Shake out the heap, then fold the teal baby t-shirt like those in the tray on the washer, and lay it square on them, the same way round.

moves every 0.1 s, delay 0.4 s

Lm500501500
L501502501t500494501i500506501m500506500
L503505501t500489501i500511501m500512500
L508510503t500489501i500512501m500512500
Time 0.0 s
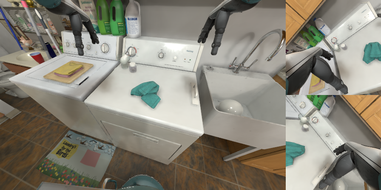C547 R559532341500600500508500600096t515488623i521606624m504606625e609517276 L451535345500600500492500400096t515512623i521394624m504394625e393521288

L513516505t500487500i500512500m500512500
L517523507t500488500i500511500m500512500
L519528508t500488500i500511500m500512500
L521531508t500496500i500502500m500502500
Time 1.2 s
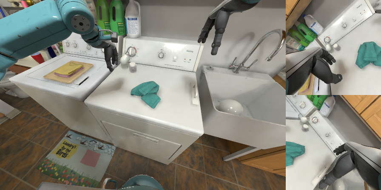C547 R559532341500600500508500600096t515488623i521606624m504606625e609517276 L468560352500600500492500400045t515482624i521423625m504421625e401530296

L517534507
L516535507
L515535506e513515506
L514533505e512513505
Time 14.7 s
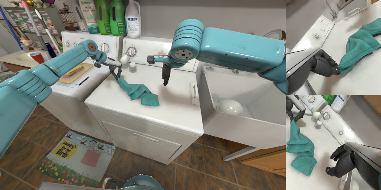C547 R526571340500600500514500599032t516525624i521570625m504573625e592532292 L460594381500600500419500442000t517463625i521448626m505456623e413551303

R474515504501507500500 L500500500500507500500
R475516504500507500500 L501500500500508500500
R476517504500507500500 L500500500500507501500
R476518505501507500500 L500500500500506500500
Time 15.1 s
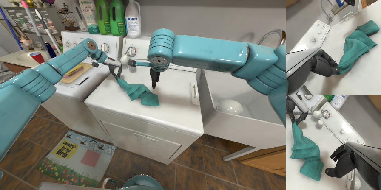C547 R514576342500600499524501597037t515521624i521573625m504573625e579532296 L460594380500600500413500451000t517463625i521448626m505457623e416551304

R477517505501508500500 L500500500500505500500
R477518504500508500500
R478519505500507500500 L500500500500502501500
R478520505501507500500
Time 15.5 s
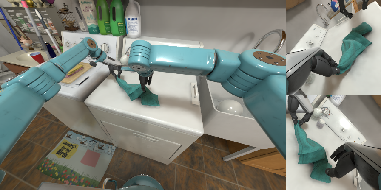C547 R504583343500600499534501594037t515521624i521573625m504573625e565536299 L460594380500600500408500461000t518463625i521448626m506457623e419550305

R478521506501508501500e468509494 L500500500500500500500
R479522506500508501500
R484523505500507500500
R491524503501505500500
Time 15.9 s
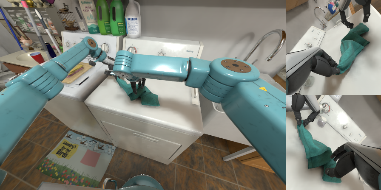C547 R494591346500600499545500589037t515521624i521573625m504573625e552541298 L460594380500600500406500465000t518463625i521448626m506457623e422550306

R497522502501503500500e491520495
R499519500
R500513500
R500508500
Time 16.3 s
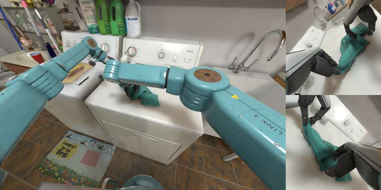C547 R486600348500600499555501584037t515521624i521573625m504573625e538546295 L460594380500600500406500465000t518463625i521448626m506457623e422550306

R500504500
hold
hold
hold
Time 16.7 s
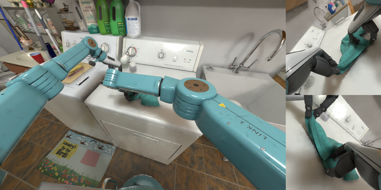C547 R485608348500600500557500582037t515521624i521573625m504573625e535552294 L460594380500600500406500465000t518463625i521448626m506457623e422550306

hold
Rt500506500i500495500m500495500
R500501500
Ri500495500m500495500
Rt500505500i500495500m500495500
R500501500i500495500m500495500
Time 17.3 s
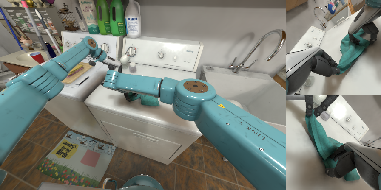C547 R485609348500600500557500582037t515521624i521573625m504573625e535553294 L460594380500600500406500465000t518463625i521448626m506457623e422550306

Rt500504500i500495500m500495500
Rt500504500i500495500m500495500
Rt500504500i500495500m500495500
Rt500504500i500495500m500495500
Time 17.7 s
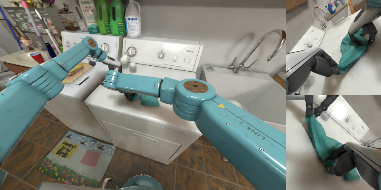C547 R485609348500600500557500582023t515528624i521566625m504566625e535553294 L460594380500600500406500465000t518463625i521448626m506457623e422550306

Rt500505500i500495500m500495500
Rt500505500i500494500m500495500
Rt500505500i500494500m500495500
Rt500505500i500494500m500495500
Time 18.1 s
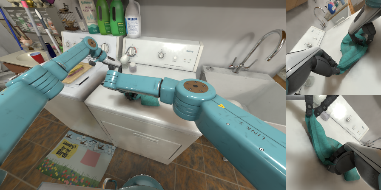C547 R485609348500600500557500582013t515532624i521560626m504560625e535553294 L460594380500600500406500465000t518463625i521448626m506457623e422550306

Rt500506500i500494499m500495500
Rt500507499i500493498m500495499
Rt500505499m500494499
Rt501511496i499493497m500497498
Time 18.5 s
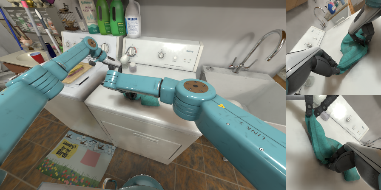C547 R485609348500600500557500582002t515537625i521554626m504554625e535553294 L460594380500600500406500465000t518463625i521448626m506457623e422550306

Rt502524491i498485494m501493496
Rt504536483i497477489m501489493
Rt504538481i497475487m501488493
hold
hold
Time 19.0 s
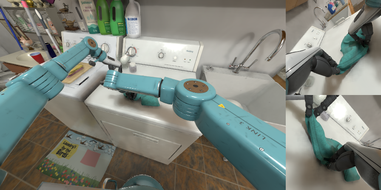C547 R485609348500600500557500582000t515537626i522552626m504551626e535553294 L460594380500600500406500465000t518463625i521448626m506457623e422550306

hold
hold
hold
hold
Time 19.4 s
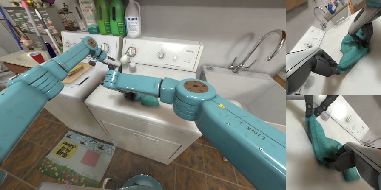C547 R485609348500600500557500582000t516538625i521551626m507552626e535553294 L460594380500600500406500465000t518463625i521448626m506457623e422550306

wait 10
R500500500 L501499500
R501499500500499500500 L501498500
R503496501500498500500 L502495499500499500500
R505492501500496500500 L504493498500498500500
R506489501500495500500 L505490497500497500500
R507486501500494500500 L506487496500496500500
R508483501500493500500 L507485495500495500500
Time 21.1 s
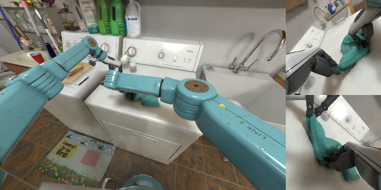C547 R485609348500600500556500583000t516538625i521551626m508552626e536553294 L460593380500600500406500465000t518463625i521448626m506457623e422550306

R510480501500492500500 L508483494500495500500e489492497
R512478501500491500500 L509481493500494500500
R513477501500490500500 L510479493500494499500
R513476501499490500500 L510479493499493499500
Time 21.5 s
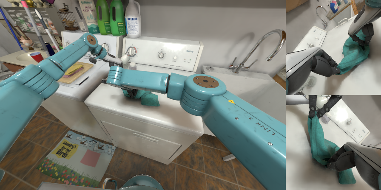C547 R488603349500600500549500587000t516538625i521551626m508552626e541550296 L463588379500600500408500460000t518463625i521448626m506457623e419549305

R513476500499490500500e522484503 L511479493499493500500
R514476500500491500500e522484502 L511480492500493500500
R515475500500492500500e521485501 L510480491500492500500
R515475500500493500500 L510479491500492500500
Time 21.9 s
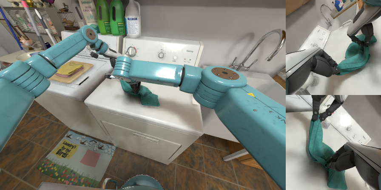C547 R493594349500600500537500593000t516538625i521551626m508552626e551546298 L467580376500600500412500452000t518463625i521448626m506457623e414545304

R516475499500493500500 L511479492500493500500
R517475499499492500500 L510479492500493500500
R517475499499492500500 L510480491500492500500
R517474500500493500500 L509479492500492500500
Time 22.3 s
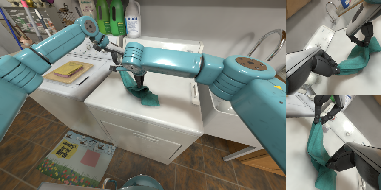C547 R499583349500600500525500597000t516538625i521551626m508552626e560539299 L471571372500600500418500442000t518463625i521448626m506457623e412541303

R517474499500493500500 L508479492500493500500e501485499
R516474499500493500500 L508479493499493500500e503484499
R515473499500492500500 L508478493500493500500
R515473499499492500500 L507478493500494500500
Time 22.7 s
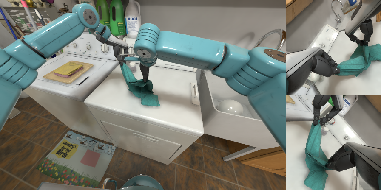C547 R506572348500600500513500599000t516538625i521551626m508552626e570534298 L475562369500600500425500434000t518463625i521448626m506457623e412537303

R514473499499493500500 L506478494500496500500
R512473500500494500500 L505478495500496500500
R511473500500495500500e509485494 L505477495500497500500
R510472499500496500500 L506477494500497500500
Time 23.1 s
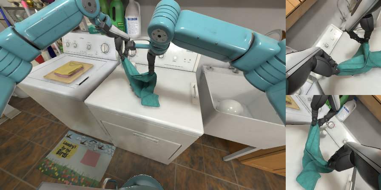C547 R512561348500600500502500600000t516538625i521551626m508552626e578530296 L479553366500600500432500426000t517463625i522448626m506457623e413531303

R510472499500497500500 L506477494500497500500
R510471499500497500500 L505477495500496500500
R509471499500496500500 L504476495500496500500
R508471498500496500500 L504476495500497500500e508482497
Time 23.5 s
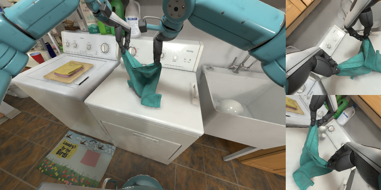C547 R517550348500600500494500600000t516538625i521551626m508552626e582524294 L481543363500600500436500423000t517463625i522448626m506457623e415526302

R508471498500497500500 L504477496500497500500
R507472499500497500500 L503478496500497500500
R506474499500497500500 L503479496500497500500
R504478499500498499500 L503481497500497500500
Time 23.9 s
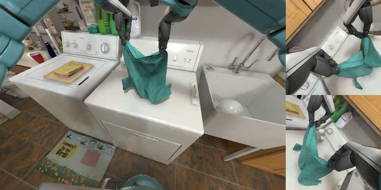C547 R521537347500600500488500599000t516538625i521551626m508552626e584519292 L483533361500600500441500420000t517463625i522448626m506457623e418520302

R504480499500498499500 L502484498
R503484499500498500500 L501487498500498500500
R502487499 L500490499
R501492500500499500500 L500493499
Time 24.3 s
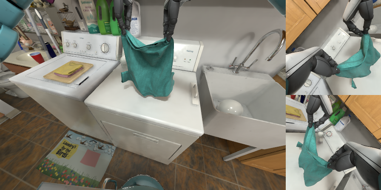C547 R524526347500600500484500599000t516538625i521551626m508552626e583514290 L484524359500600500444500417000t517463625i522448626m506457623e422514301

R500495500 L500496499
R500498500 L500498500500499500500
hold
hold
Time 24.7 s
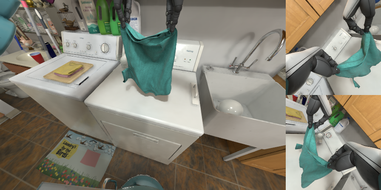C547 R525519346500600500482500598000t516538625i521551626m508552626e582510289 L485519359500600500446500416000t517463625i522448626m506457623e425510300

hold
hold
hold
hold
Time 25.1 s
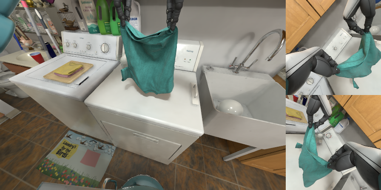C547 R525519346500600500481500598000t516538625i521551626m508552626e581510289 L485518359500600500447500415000t517463625i522448626m506457623e425509300

hold
hold
hold
hold
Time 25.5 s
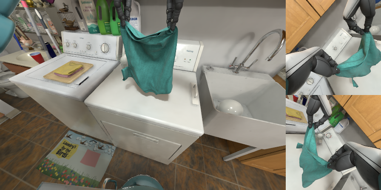C547 R525519346500600500481500598000t516538625i521551626m508552626e581510289 L485518359500600500447500415000t517463625i522448626m506457623e425509300

hold
hold
hold
hold
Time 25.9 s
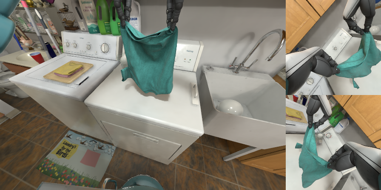C547 R525519346500600500481500598000t516538625i521551626m508552626e581510289 L485518359500600500447500415000t517463625i522448626m506457623e425509300

hold
hold
hold
hold
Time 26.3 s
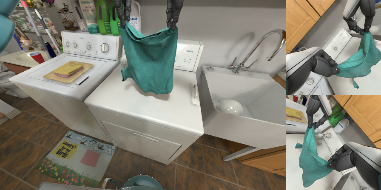C547 R525519346500600500481500598000t516538625i521551626m508552626e581510289 L485518359500600500447500415000t517463625i522448626m506457623e425509300

R502498499500502500500 L499499501
R504497499500503500500 L497497501500498500500
R506496498500505500500 L495496501500497500500
R506495498500506500500 L493495502500497500500
R506495498500505500500 L494496502500498500500
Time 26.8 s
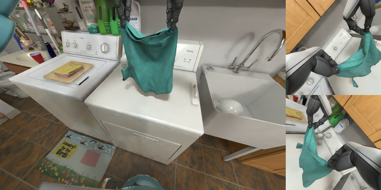C547 R526519346500600500482500598000t516538625i521551626m508552626e581510289 L485518359500600500447500415000t517463625i522448626m506457623e425509300

R505496499500504500500 L495495502500498500500
R504493503 L498492504
R503489507 L502489507
R502487508 L503488509
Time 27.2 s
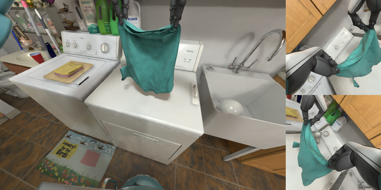C547 R528517345500600500489500599000t516538625i521551626m508552626e582508288 L482517360500600500450500414000t517463625i522448626m506457623e425509299

R502488508 L503488509
R503488508 L502487508
R502487508 L502487508
R502487508 L503488508
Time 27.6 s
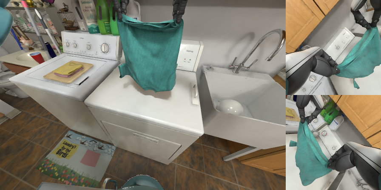C547 R529513347500600500492500600000t516538625i521551626m508552626e581507287 L482513362500600500451500413000t517463625i522448626m506457623e428507299

R502488509 L503487509
R503488509 L503487509
R503491506
L501497501
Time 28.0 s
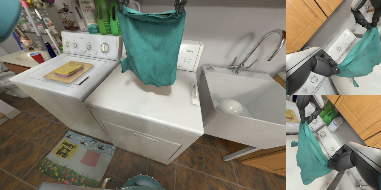C547 R530508351500600500491500600000t516538625i521551626m508552626e576503287 L483508365500600499451499413000t517463625i522448626m506457623e437503298

R498501498 L498500500e488502504
R496506494 L497504496e461510510
R497509491 L497509491e452513512
R497510490 L496512489
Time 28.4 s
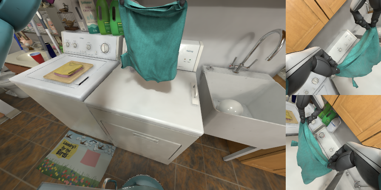C547 R532504353500600500491500600000t516538625i521551626m508552626e570500286 L484504368500600500451500413000t517463625i522448626m506457623e453497293

R498510489e514504499 L497511489
R498510489500500500500 L497510489
R497510490 L497510490
R496510490 L496509490
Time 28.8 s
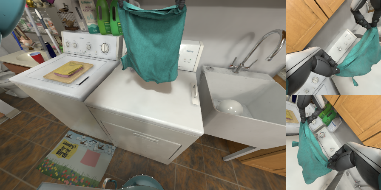C547 R530506351500600500491500600000t516538625i521551626m508552626e574502286 L483506365500600500451500413000t517463625i522448626m506457623e442500296

R496510490 L497510490500500500500
R498510489 L497510489
R498510489 L497510490
R497510490 L497510490
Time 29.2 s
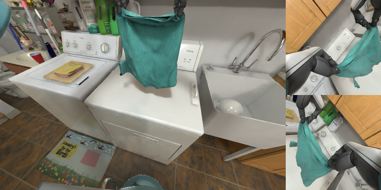C547 R529510346500600501492499600000t516538625i521551626m508552626e579504286 L482510361500600500451500413000t517463625i522448626m506457623e431504298

R496510490 L496510490
R496510490 L496510490
R497510490 L497509489
R498507493 L498507492
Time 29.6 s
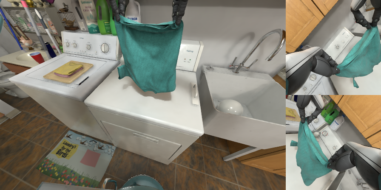C547 R528515342500600501492499600000t516538625i521551626m508552626e583506286 L481515357500600501451500413000t517463625i522448626m506457623e423507298

R501499500 L500499500
R502492507 L502493508
R503490510 L504490511
R503490511 L504490511
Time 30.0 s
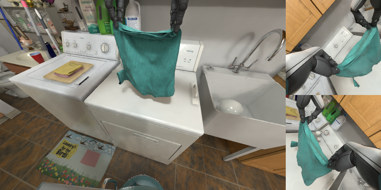C547 R527519338500600501492499600000t516538625i521551626m508552626e585508287 L479519352500600501451500413000t517463625i522448626m506457623e417511298

R503490511 L503490510
R503490510 L503490510
R503490510 L503490510
R503490510 L503490510
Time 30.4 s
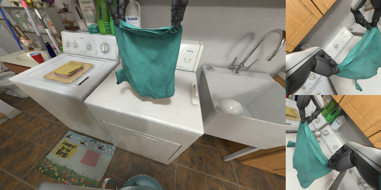C547 R527516340500600500492500600000t516538625i521551626m508552626e584508287 L480516355500600500451500413000t517463625i522448626m506457623e420509298

R503490510 L503490510
R504490510 L504489511
R503490510 L504490511
R503490511 L504490510
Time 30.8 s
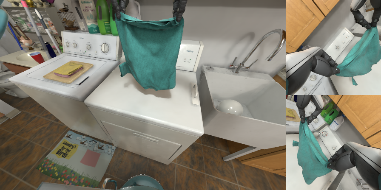C547 R529512345500600500491500600000t516538625i521551626m508552626e581505287 L481512359500600500451500413000t517463625i522448626m506457623e426506298

R503490511 L503490510
R503490510 L503489511
R503491509 L503491509
R501497502 L502497503
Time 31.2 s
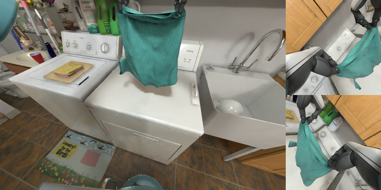C547 R530508349500600500491500600000t516538625i521551626m508552626e577503286 L483508364500600500451500413000t517463625i522448626m506457623e435503298

R498505494 L498504495
R496510491 L494510491
R496510490 L495511490
R498510490e512503499 L497510489e470506503
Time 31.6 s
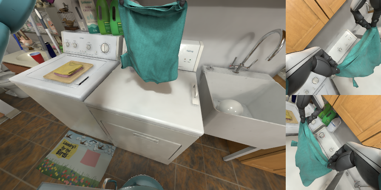C547 R531504353500600500491500600000t516538625i521551626m508552626e571500286 L484504368500600500451500413000t517463625i522448626m506457623e450498294

R499509489 L498510489e475506501
R497509489 L497510489
R496510490 L496510490
R497511491 L496510490
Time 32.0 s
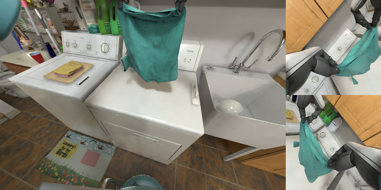C547 R530508349500600500491500600000t516538625i521551626m508552626e576503286 L483507364500600501451500413000t517463625i522448626m506457623e438502297

R498510490 L497510490
R497510489 L497509490
R497510489 L497509490
R497510490 L497510490
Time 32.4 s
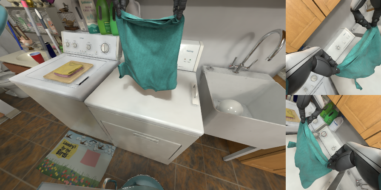C547 R529512345500600501491499600000t516538625i521551626m508552626e580504286 L481512360500600501451500413000t517463625i522448626m506457623e428505298

R496509490 L497510490
R496509490 L497510489
R498506494 L497506493
R501499502 L500499502
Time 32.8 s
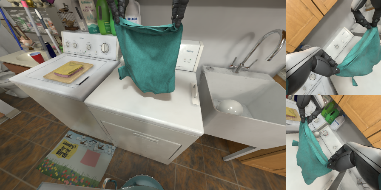C547 R528516340500600501492499600000t516538625i521551626m508552626e584507286 L480516355500600501451500413000t517463625i522448626m506457623e421508298

R503492508 L503492508
R503490510 L504490510
R503490510 L503490510
R503490510 L503490511
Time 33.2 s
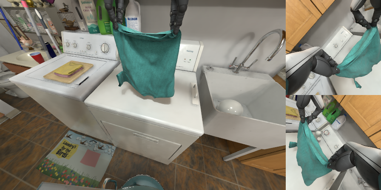C547 R527519338500600500492500600000t516538625i521551626m508552626e586509287 L479519352500600500451500413000t517463625i522448626m506457623e416511298

R503490510 L503490511
R503490510 L504490510
R503490511 L503490510
R503490511 L503490510
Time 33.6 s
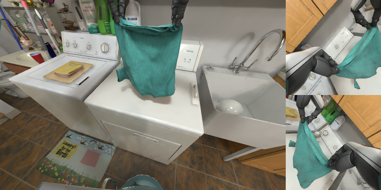C547 R528515342500600500492500600000t516538625i521551626m508552626e583507287 L480515356500600500451500413000t517463625i522448626m506457623e421508298

R503490510 L503490510
R503490510 L504490510
R504490510 L504490511
R503490510 L503489511
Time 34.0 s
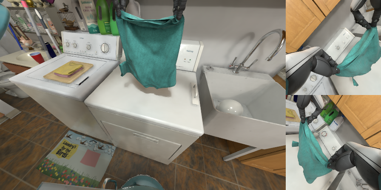C547 R529511346500600500491500600000t516538625i521551626m508552626e580505286 L482511361500600500451500413000t517463625i522448626m506457623e428505298

R503490510 L504489511
R503492509 L503491508
R501498502 L501498502
R498506494 L498506495
